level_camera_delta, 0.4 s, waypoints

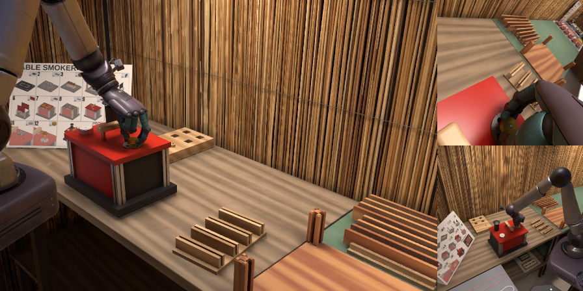R -215 469 1162, 0 100 0, 93 -1 -36, 17, tips 12 30 124, 24 58 124, 8 65 126, -10 43 56, -22 42 51. Base. Camera 654, 1 39 92, 100 -2 0

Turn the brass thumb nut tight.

R500499499500500500505t500496500i500504501m501503500r500500500l501499500 B500500500
